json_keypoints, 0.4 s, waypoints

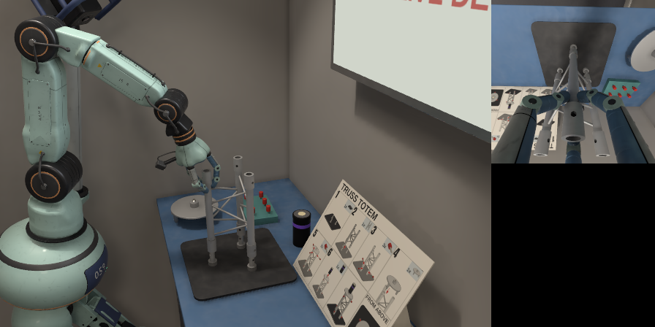R 382 53 273, 27 12 -95, 7 99 15, 14, tips 0 -14 145, 12 8 145, -14 9 146. Base. Camera 678 -1106 858, -14 90 -40, 99 14 -4
{"arm": {"points": [349.3, 38.0, 387.7, 380.4, 35.9, 270.5, 383.0, 69.8, 275.6], "thumb": [0.0, -14.1, 145.3], "index": [12.4, 8.2, 145.3], "middle": [-13.7, 9.3, 146.0]}, "base": [0.0, 0.0, 0.000]}

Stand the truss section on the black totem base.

{"arm": {"points": [348.9, 37.4, 367.4, 378.8, 31.0, 249.2, 383.2, 75.2, 256.5], "thumb": [1.0, 14.0, 127.1], "index": [-17.6, -14.7, 118.2], "middle": [21.3, -11.6, 114.0]}}
